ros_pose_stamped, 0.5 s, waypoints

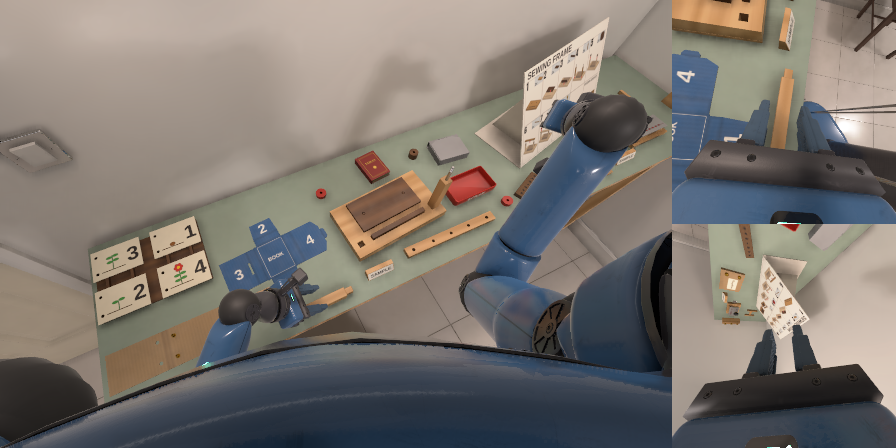R 502 -510 369, 63 -44 -64, 57 82 0, 26. L 283 18 72, 21 -61 -77, -95 -32 0, 40. Base. Camera 93 -7 828, 46 -5 -89, -12 -99 0
right_pose: {position: {x: 0.5021, y: -0.5103, z: 0.3690}, orientation: {x: 0.270, y: 0.865, z: -0.128, w: 0.402}}
right_gripper: {position: 0.0257}
left_pose: {position: {x: 0.2831, y: 0.0176, z: 0.0722}, orientation: {x: 0.764, y: -0.547, z: 0.278, w: 0.200}}
left_gripper: {position: 0.0400}
base: {forward: 0.0000, left: 0.0000, turn_left: 0.000}

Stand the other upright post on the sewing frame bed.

right_pose: {position: {x: 0.5024, y: -0.5105, z: 0.3687}, orientation: {x: 0.270, y: 0.865, z: -0.128, w: 0.402}}
left_pose: {position: {x: 0.2808, y: 0.0162, z: 0.0231}, orientation: {x: 0.764, y: -0.547, z: 0.278, w: 0.200}}
base: {forward: 0.0000, left: 0.0001, turn_left: 0.000}
